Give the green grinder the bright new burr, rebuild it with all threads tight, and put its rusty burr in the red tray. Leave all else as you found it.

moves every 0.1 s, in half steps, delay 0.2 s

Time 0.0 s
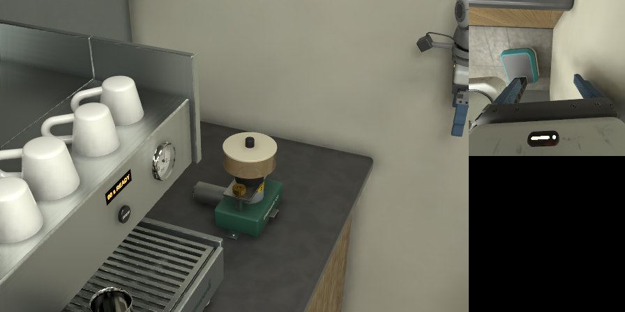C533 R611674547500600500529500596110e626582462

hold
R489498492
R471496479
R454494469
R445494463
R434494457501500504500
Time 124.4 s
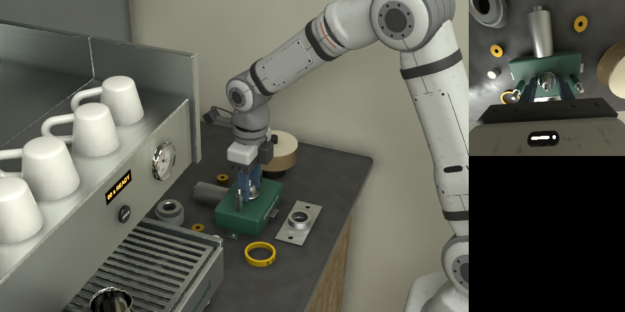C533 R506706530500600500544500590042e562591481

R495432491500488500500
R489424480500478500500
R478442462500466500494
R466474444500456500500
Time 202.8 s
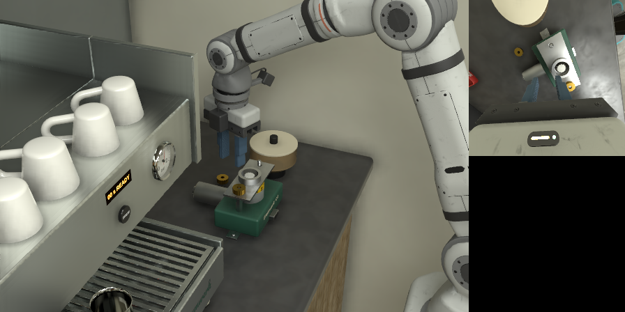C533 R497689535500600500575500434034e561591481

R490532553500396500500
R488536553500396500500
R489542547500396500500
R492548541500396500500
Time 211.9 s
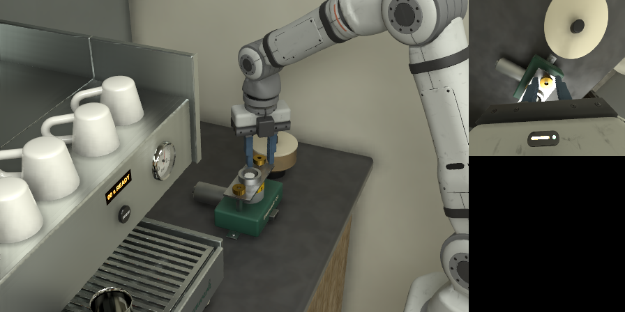C533 R512695542500600500590500543034e566590484

R500498500500382500500
R502498500500382500500
R502500500500382498500
R500500500500380498500
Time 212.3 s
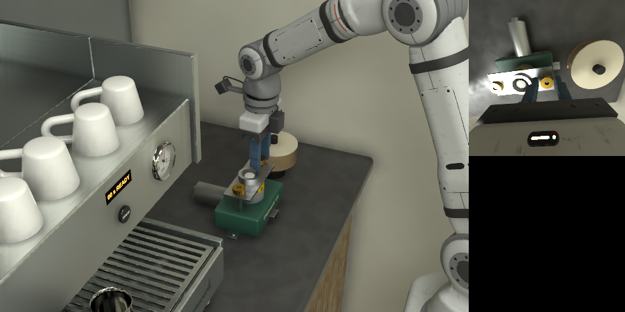C533 R512695542499600500525500597034e566590484

R498500500500380500500
R500500500498382500500
R502500500498382500500
R500500500500382500500
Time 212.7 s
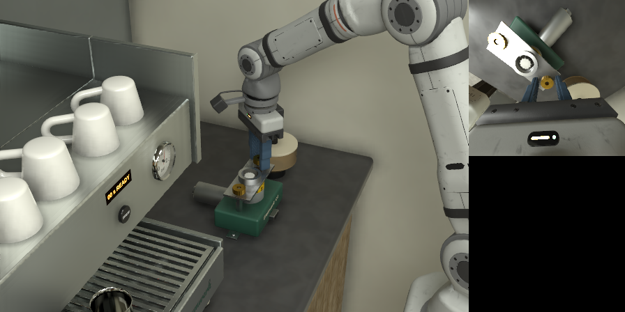C533 R512695542500600500441500581034e566590484

R500500500500382500500
R500500498500380500500
R500500500500380500500
R500498500500388500481
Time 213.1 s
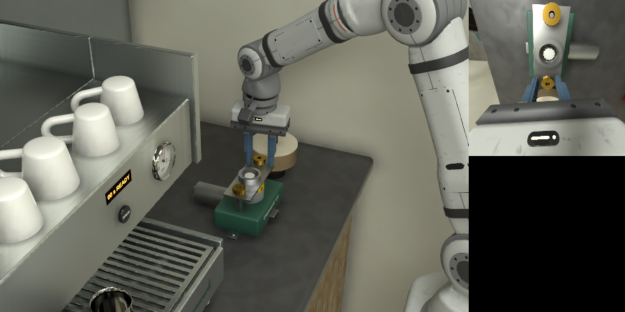C533 R512696542500600500400500506034e566590484

R500498500500424500500
R500500500500472500500
R500500500500538500500
R502500500500592500500
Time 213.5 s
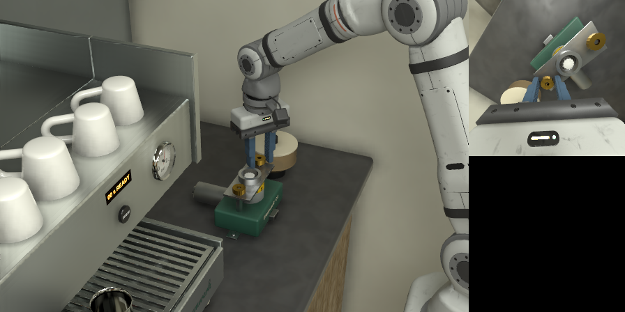C533 R511695542500600500412500452025e566590483

R502500500500618500500
R502500500500622500500
R502500500500622500500
R504500501502622500500
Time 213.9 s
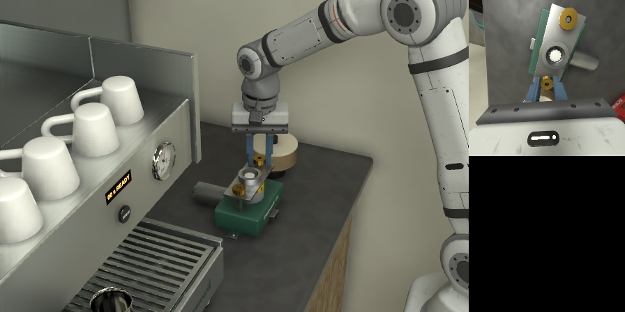C533 R511695542500600500404500527024e566590484

R504500501502622500500
R504500501500622500500
R504500501500622500500
R504500499500622500500
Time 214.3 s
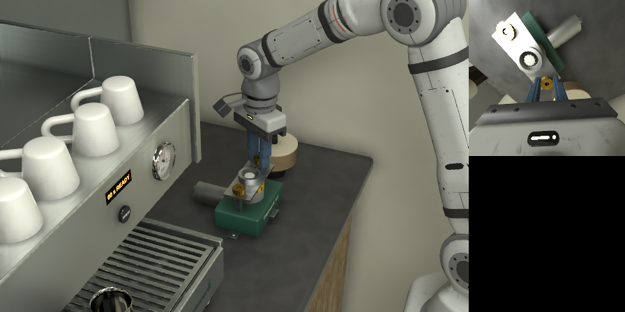C533 R511695542500600500461500592024e566590484

R504500499500622500500
R504500499500622500500
R504500499500622500500
R504500499500622498500
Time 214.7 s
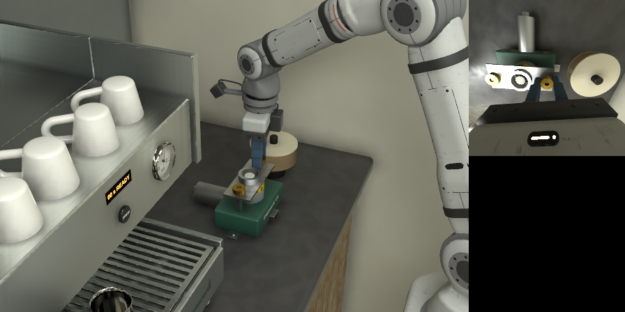C533 R511696542499600500547500588024e566590484

R504500499500622498500
R505500497500622500500
R503500496500622500500
R503500496500622500500
